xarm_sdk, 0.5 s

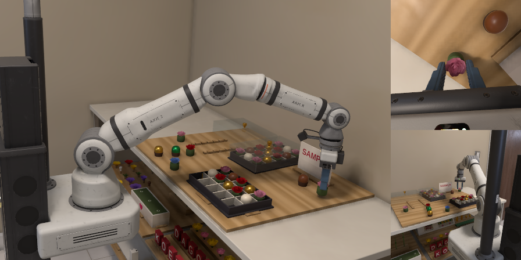R 711 -282 842, 0 0 -100, 71 71 0, 36. Base. Camera -265 -1177 1404, 46 83 -31, 88 -47 6
arm.set_servo_cartesian([711.2, -282.0, 841.9, 179.9, 0.1, 135.1])
arm.set_gripper_position(275)
base.move(0.0, 0.0, 0.0)

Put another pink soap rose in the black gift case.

arm.set_servo_cartesian([641.9, -276.2, 883.6, 179.9, 0.2, 135.1])
arm.set_gripper_position(236)
